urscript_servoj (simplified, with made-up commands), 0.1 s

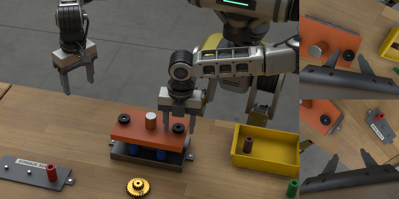R joints 91 56 -78 88 -90 103 147, 480 -327 200, 0 0 -100, 91 -42 0, 68. L joints 96 4 -101 79 -82 81 -93, 448 -41 115, 0 0 -100, -24 97 0, 58. Torso joints 386. Base. Camera 1308 252 972, -70 -31 -64, -40 92 -1
right: servoj([1.5815, 0.9818, -1.3588, 1.5392, -1.5724, 1.7951, 2.5604])
right: rq_move(97)
left: servoj([1.6726, 0.0773, -1.7597, 1.3759, -1.4351, 1.4168, -1.6199])
left: rq_move(121)
set_torso([0.386])
set_base([0.000, 0.000, 0.0000])

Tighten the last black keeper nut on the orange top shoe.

right: servoj([1.5829, 0.9811, -1.3581, 1.5387, -1.5717, 1.7967, 2.5607])
left: servoj([1.6894, 0.0717, -1.7781, 1.3706, -1.4123, 1.4038, -1.1454])
